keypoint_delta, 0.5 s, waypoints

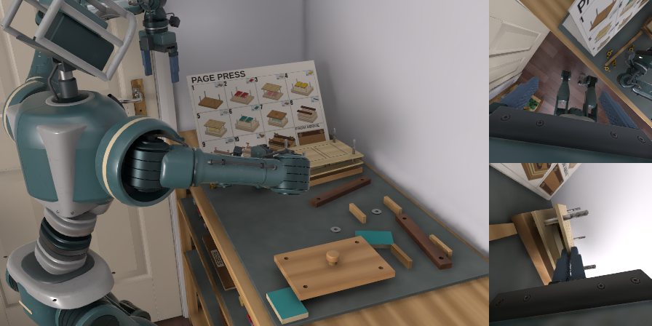R 109 634 1344, 90 4 42, 4 -100 2, 4. L -251 398 1444, 0 100 0, 73 0 -69, 110. Base. Camera 708, -2 43 90, 100 4 0

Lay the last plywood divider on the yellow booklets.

R500501500500510500500490500 L500500500 B500500500
